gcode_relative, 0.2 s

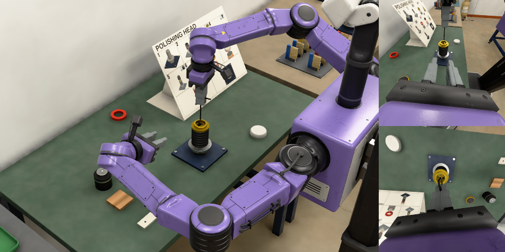R 487 73 233, 0 0 -100, -24 97 0, 3. L 471 303 228, 11 -92 -38, -99 -5 -15, 25. Base. Camera -302 1155 1215, 47 -61 -63, -79 -62 1

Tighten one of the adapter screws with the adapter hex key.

T1 G91 G1 X1.4 Y3.2 Z14.8 A0.0 B0.0 C0.0 S0.3
